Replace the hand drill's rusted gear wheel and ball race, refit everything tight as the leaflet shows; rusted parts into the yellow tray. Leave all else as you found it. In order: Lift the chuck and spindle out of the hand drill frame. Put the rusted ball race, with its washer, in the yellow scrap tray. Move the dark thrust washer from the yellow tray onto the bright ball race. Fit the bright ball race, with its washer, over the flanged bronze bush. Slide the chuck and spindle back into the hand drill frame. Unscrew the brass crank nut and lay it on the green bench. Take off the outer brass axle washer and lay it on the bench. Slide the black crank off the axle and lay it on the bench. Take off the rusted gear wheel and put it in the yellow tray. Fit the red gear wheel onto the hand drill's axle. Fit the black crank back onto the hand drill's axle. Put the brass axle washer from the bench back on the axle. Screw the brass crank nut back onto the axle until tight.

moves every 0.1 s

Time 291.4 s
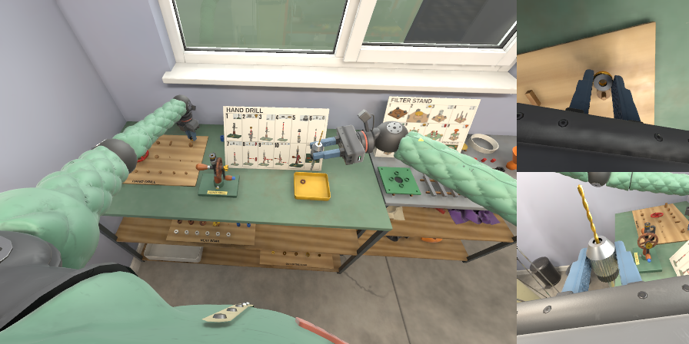C553 R543628360402520494493500600032e677610265 L414720469500600500588500452025e398626347

L517465468500503500500
L520462463499503500500
L522462461499504499500
L523462460499504499500
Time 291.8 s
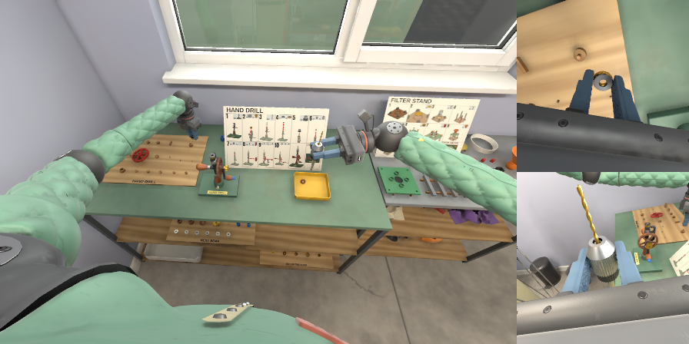C553 R543628361402521494493499600032e677610265 L422705455500600501585501447025e379626337

L523464460499504499500
L524465459499504500500
L524466459499505500500
L524467459500505500500
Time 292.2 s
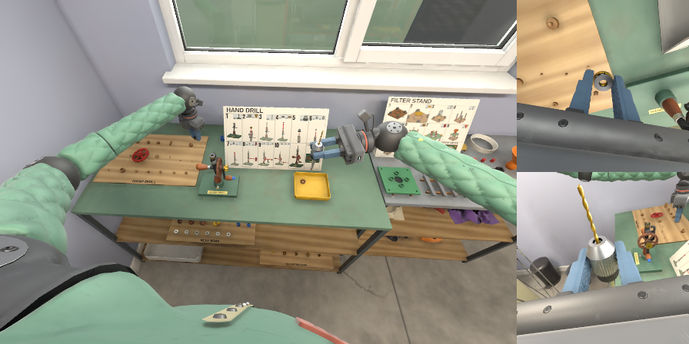C553 R543628361402520494493500600032e677610265 L432691439500600500582501442025e367624329

L525467457500505499500
L525469457499506499500
L526470457499506500500e492494497
L527469458499506500500
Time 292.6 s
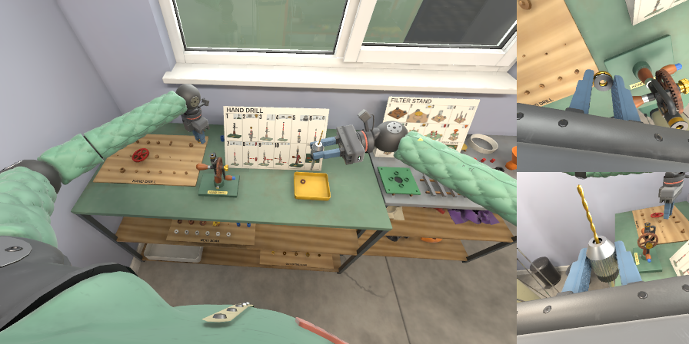C553 R543628361402520494493500600032e677610266 L442678422500600501577501436025e360620325

L526469459499506500500
L527467458499507500500
L526467458499507500500
L525467459500507500500
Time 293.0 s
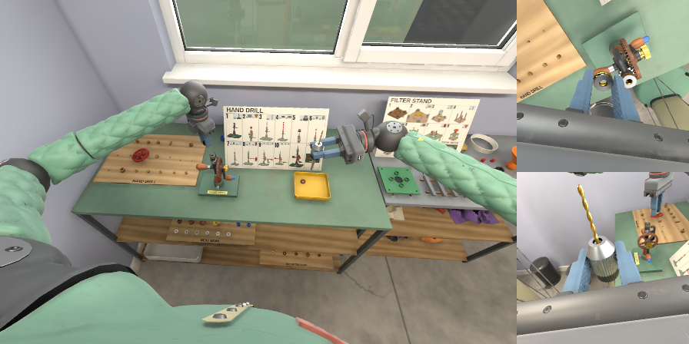C553 R543628361402520494493500600032e677610266 L452667407500600500571500430025e356617323

L519474469500506500500
L510486485
hold
hold
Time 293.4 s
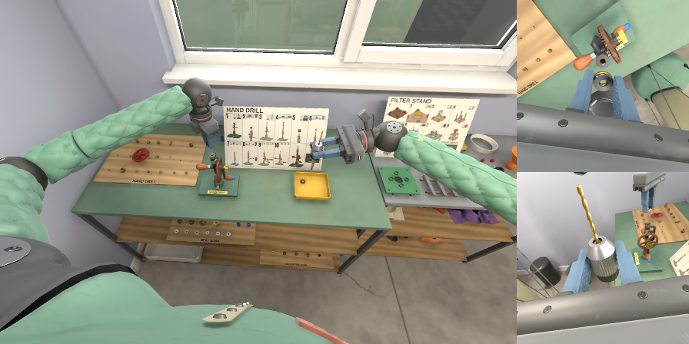C553 R543628361402520494493500600032e677610266 L458659398500600500566500425025e356616324

L500499499
hold
hold
L501508498
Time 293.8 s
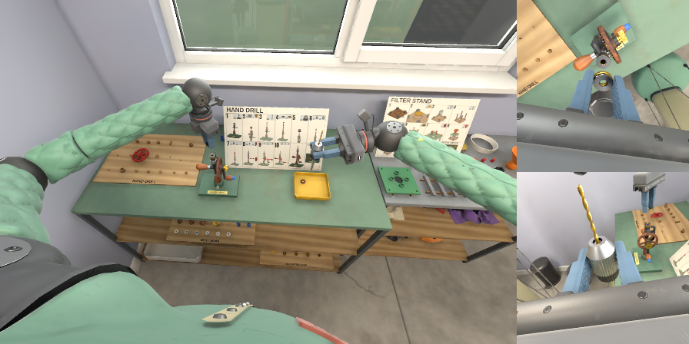C553 R543628361402520494493500600032e677610266 L458659398500600500566500425025e356616323

L501524499
L501530499
L500524500
L500515500
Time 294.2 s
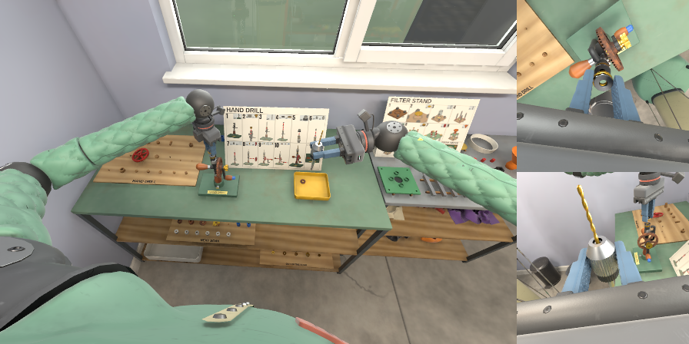C553 R543628361402520494493500600032e677610266 L458669398500600500566500425025e357620322

L500511499
L500506498
L501501498500500500510
L501499498500500500509
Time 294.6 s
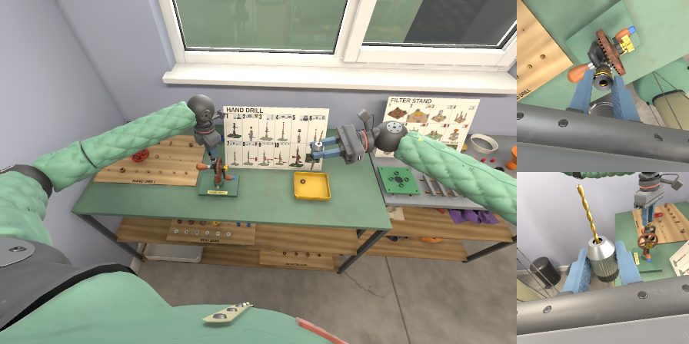C553 R543628361402520494493500600032e677610266 L458673398500600500566500425025e357621321

hold
hold
hold
L500492499
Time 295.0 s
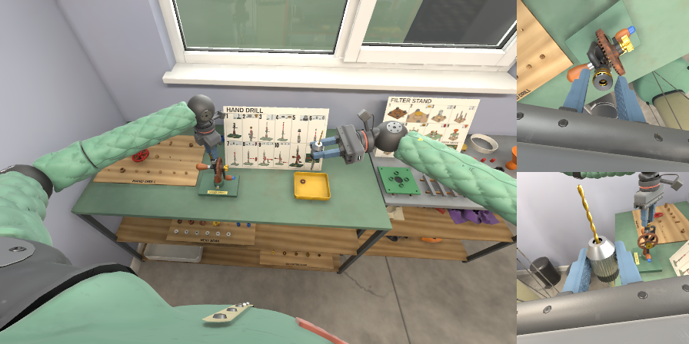C553 R543628361402520494493500600032e677610266 L458673398500600500566500425034e357621321

L500483498
R488500503e492503514 L493477492
R469502511e481508529 L483474483
R455504517500500500500e472512540 L474474477
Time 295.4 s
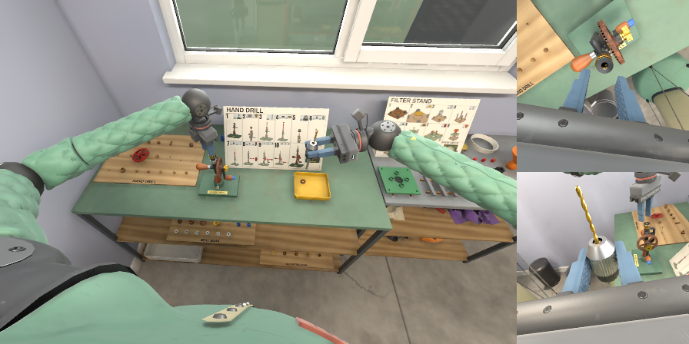C553 R537629364402520493493500600032e673611271 L454665395500600500566500425034e352617319

R451505518e469513541 L470475474
R451505518e468513540 L470475473
R452503518e466512539 L471475472
R453504518e464511538 L471475472
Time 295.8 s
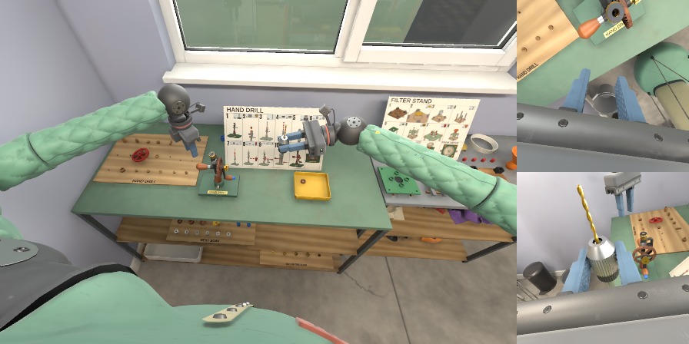C553 R517631372402520493493500600032e662615287 L443655384500600500566500425034e340604310

R454504518e463509536 L472474473
R453505518e461509536 L479480479
R454504518500501500500 L491491489
R453505519
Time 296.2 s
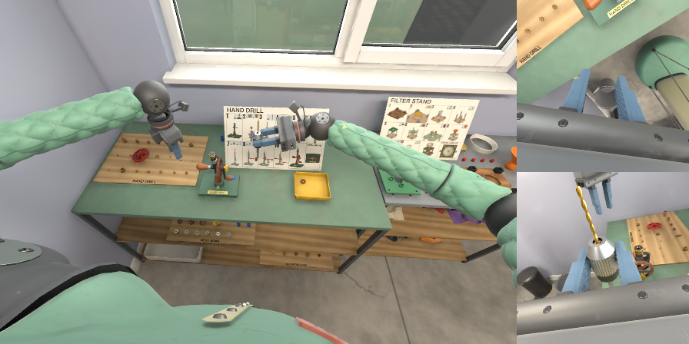C553 R500634379402520493493500600032e647619301 L434648376500600500566500425034e331592303

R454505519
R454504518
R453503517e454504530
R453503517e453503528 L501497498
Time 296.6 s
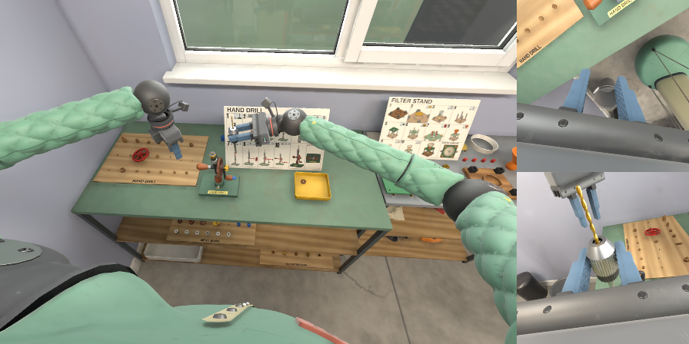C553 R477637388402520494493500600032e630621312 L434648376500600500566500425034e332592302

R454503517e451504526
R455505517e449506523
R459507516e451506519
R471511511
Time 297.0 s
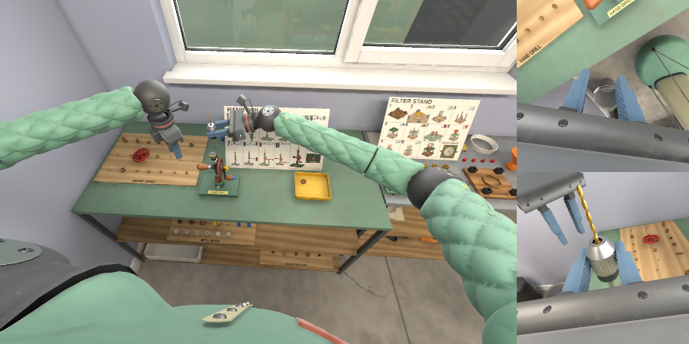C553 R458640396402520493493500600032e613622321 L435648376500600500566500425034e332592302

R488516504
R500513500
R503505499
hold
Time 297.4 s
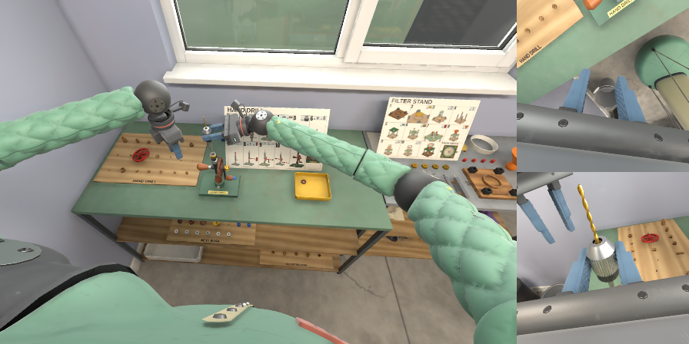C553 R455645397402520494494500600032e608626321 L435648376500600500566500425034e332592302

hold
R500498498
hold
hold
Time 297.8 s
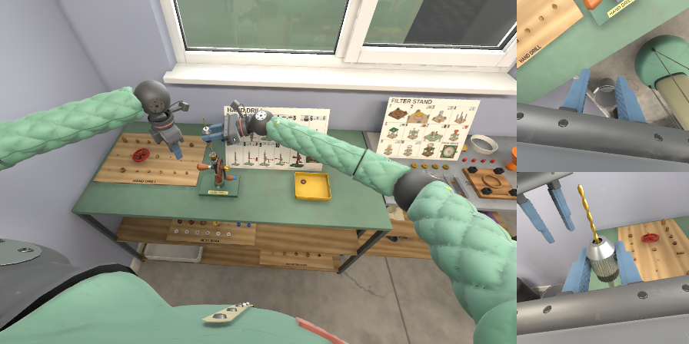C553 R455646397402521494494500600032e608626321 L435648376500600500566500425034e332592302

hold
hold
hold
hold
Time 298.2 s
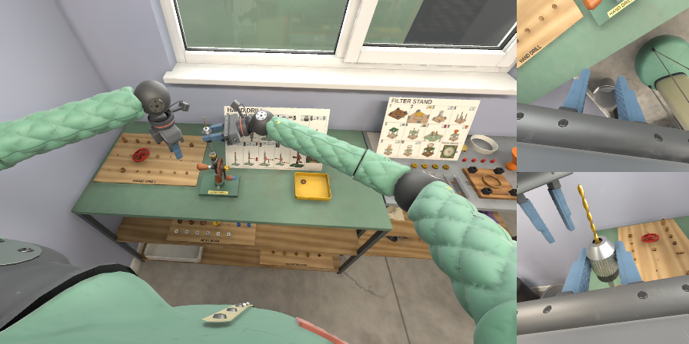C553 R455646397402521494494500600032e608626321 L435648376500600500566500425034e332592302

hold
hold
R501499499
R502501498
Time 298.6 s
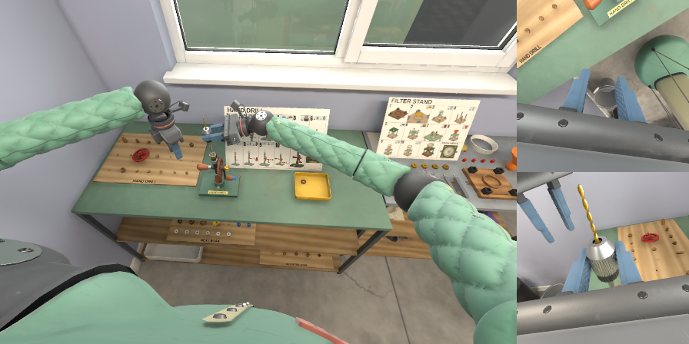C553 R455646397402521494494500600032e608626321 L435648376500600500566500425034e332592302

R503502498
R502503498
R501503499
R501503499
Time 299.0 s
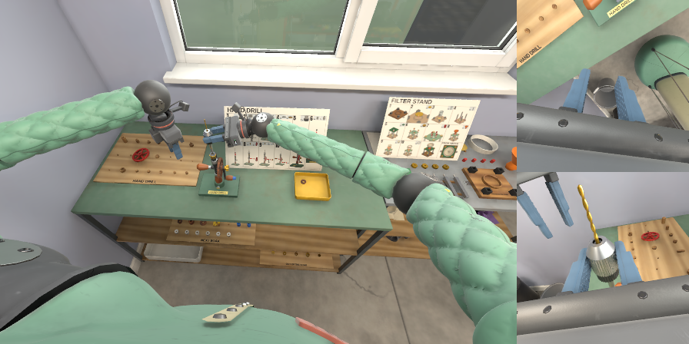C553 R455648397402520494494500600032e608627320 L435648376500600500566500425034e332592302

R501503499
R501503498
R501503498
R501503499
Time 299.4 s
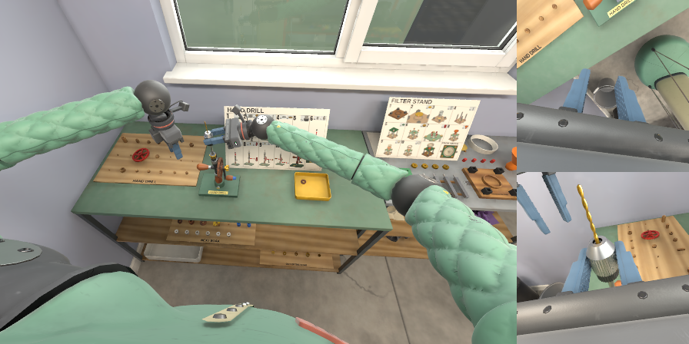C553 R455650397402521494494500600032e608628320 L435648376500600500566500425034e332592302

R501502499
hold
hold
hold
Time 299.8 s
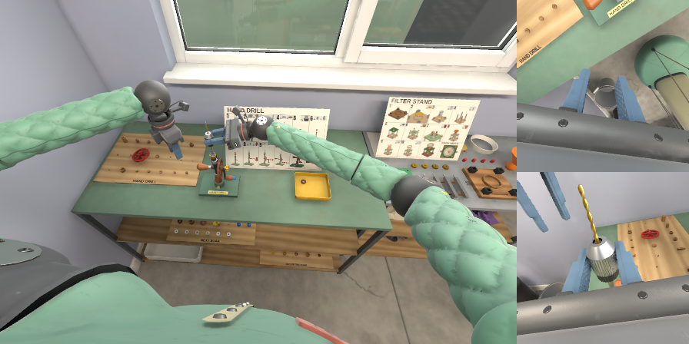C553 R455651397402520494494500600032e607629319 L435648376500600500566500425034e332592302

hold
hold
R501497497
hold
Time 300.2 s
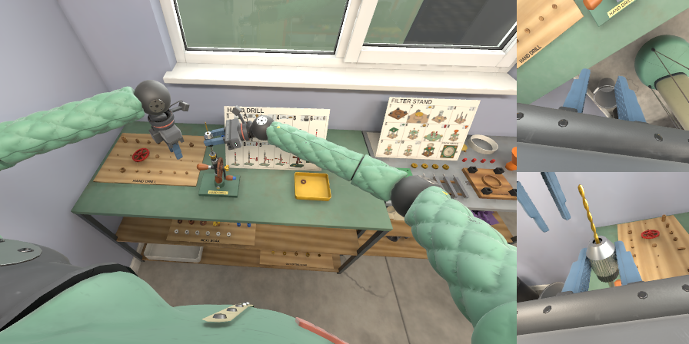C553 R455651397402521494494500600032e607629319 L435648376500600500566500425034e332592302

hold
hold
R501499499
R500506499
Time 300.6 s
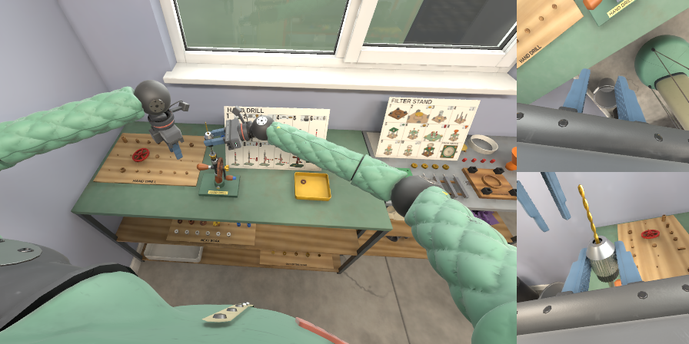C553 R455651397402521494494500600032e607629319 L435648376500600500566500425034e332592302

R500513499
R501517498
R501517499
R501516498
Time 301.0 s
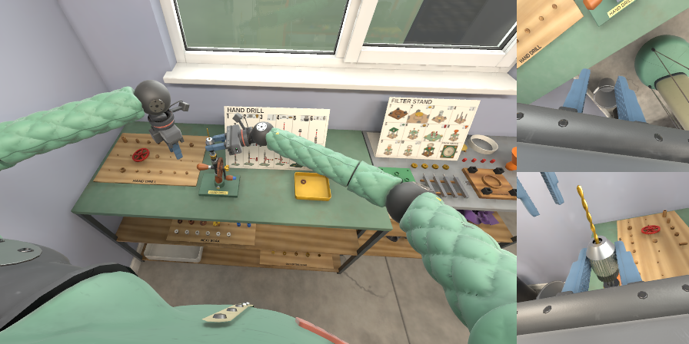C553 R455659397402520494494500600032e605633317 L435648376500600500566500425034e332592302

R501515498
R501511498
R501507499
hold
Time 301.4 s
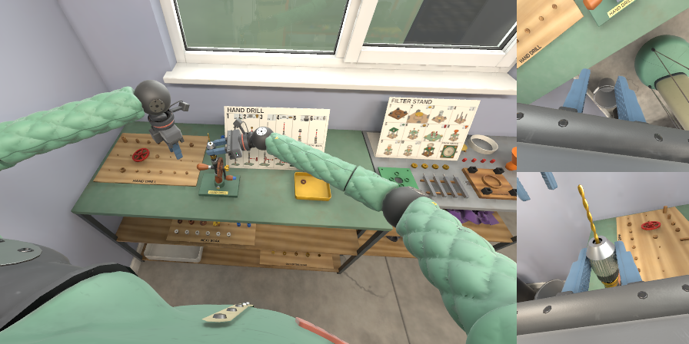C553 R455664397402520494494500600032e603636316 L435648376500600500566500425034e332592302

R501500498500500500518
hold
hold
hold
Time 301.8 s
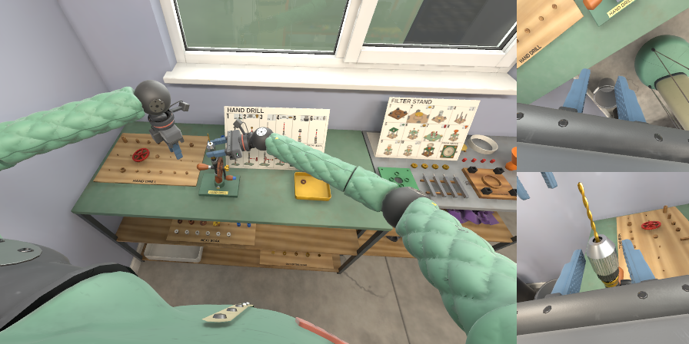C553 R455664397402520494494500600050e603636316 L435648376500600500566500425034e332592303

R503498499500500500485
R518498500500502501500
R533500501500505502500 L501498498
R537512501500510506500e517522475
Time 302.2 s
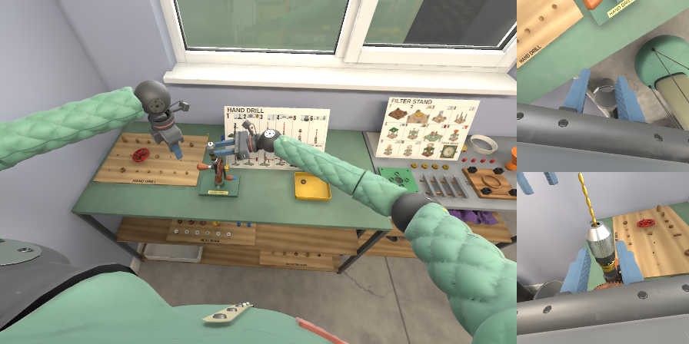C553 R464665398402518499499500600035e609638312 L435648376500600500566500425034e333592302

R529525500500512509500
R525540497500510511500
R523544496501505510500
R522549495501500508500
